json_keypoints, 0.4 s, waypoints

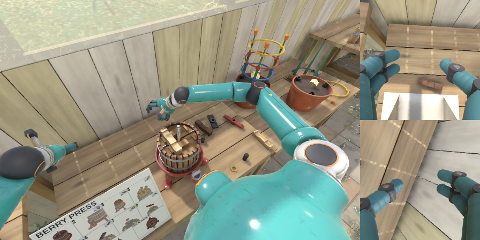R 635 -38 262, 54 37 -76, 63 41 66, 48, tips 0 -33 146, 12 32 147, -12 32 147. L 517 358 413, 65 0 -76, 0 -100 0, 57, tips 0 37 145, 12 -36 146, -12 -37 147. Base. Camera 56 173 905, 56 -35 -75, -54 -84 -1
{"right": {"points": [570.6, -82.7, 353.0, 613.9, -52.3, 240.0, 657.1, -24.0, 284.8], "thumb": [0.0, -33.3, 145.7], "index": [11.5, 32.4, 146.6], "middle": [-11.5, 32.2, 146.7]}, "left": {"points": [439.7, 358.3, 504.8, 517.4, 319.9, 413.4, 517.2, 396.6, 413.2], "thumb": [0.0, 37.2, 145.2], "index": [11.5, -36.0, 146.4], "middle": [-11.5, -37.0, 147.0]}, "base": [0.0, 0.0, 0.000]}

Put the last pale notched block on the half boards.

{"right": {"points": [572.4, -117.6, 338.1, 640.2, -55.2, 253.9, 670.9, -44.7, 314.6], "thumb": [0.0, -33.5, 145.7], "index": [11.5, 32.1, 146.5], "middle": [-11.5, 32.3, 146.6]}, "left": {"points": [439.7, 358.1, 504.8, 517.3, 319.6, 413.3, 517.1, 396.7, 413.1], "thumb": [0.0, 37.5, 145.2], "index": [11.5, -35.9, 146.5], "middle": [-11.5, -37.2, 146.9]}}
